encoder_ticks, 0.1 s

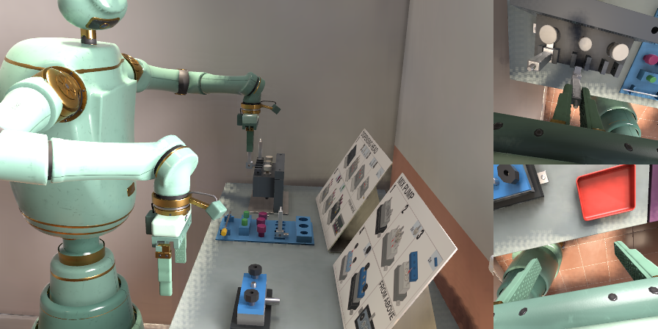R joints 37 85 -41 116 112 -100 60, 367 -436 954, 0 0 -100, 0 -100 0, 110. L joints 64 70 -59 104 118 -114 68, 439 404 976, -1 0 -100, 0 -100 0, 13. Torso joints 351. Base. Camera 562 -1246 1404, -8 96 -28, 100 9 2
2471,3009,1586,3364,3327,905,2734,110,2779,2845,1377,3229,3391,750,2824,13,351,0,0,2048

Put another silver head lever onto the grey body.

2470,3010,1586,3365,3327,906,2734,110,2783,2834,1376,3218,3386,746,2824,0,351,0,0,2048
